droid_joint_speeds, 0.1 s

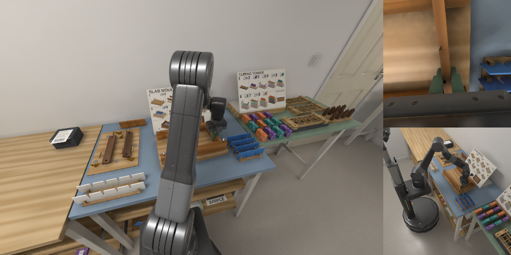R joints 30 41 82 0 58 -32, 478 -318 917, 0 0 -100, 4 -100 0, 14. Torso joints 437. Base. Camera -86 -24 1491, 76 -20 -62, -26 -97 0

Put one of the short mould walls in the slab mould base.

[0.00, 0.00, 0.00, 0.00, 0.00, 0.00, 0.64, 0.000, 0.000, 0.000, 0.00]
